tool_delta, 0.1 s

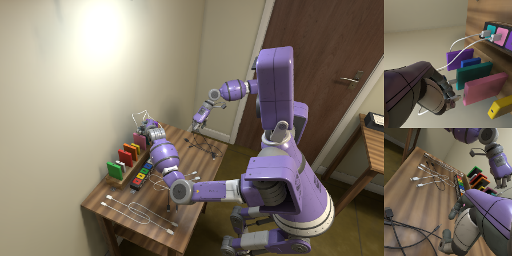R 121 930 1035, -2 100 -3, -68 -4 -74, 13, tips 17 27 106, 17 67 108, 7 44 74, -10 40 66. L -206 860 928, -80 51 32, -38 -2 -92, 2, tips 15 -37 124, 24 -55 125, 8 -53 125, -10 -43 56. Base. Camera 1049, 5 66 75, 100 -8 0

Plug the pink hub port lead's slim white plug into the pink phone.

R500500500500500500501t501500500i500501500m500500500r500500499 L501500501504501495499t502477490i498510496m497511494r500500500 B500500500
